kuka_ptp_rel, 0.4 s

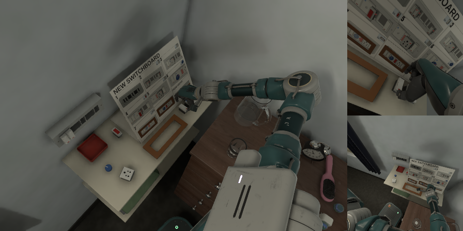R joints 108 74 -145 99 56 -16 43, 513 -379 63, 3 0 -100, 99 17 3, 35, tips 15 12 124, 15 81 125, 6 44 74, -10 40 66, -21 39 60. Torso joints 899. Base. Camera 151 141 1011, 31 -40 -86, -66 -74 11

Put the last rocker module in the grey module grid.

PTP_REL {A1 -1.28, A2 -0.64, A3 1.11, A4 -1.04, A5 3.65, A6 -0.70, A7 -3.46}
GRIP(35.0)
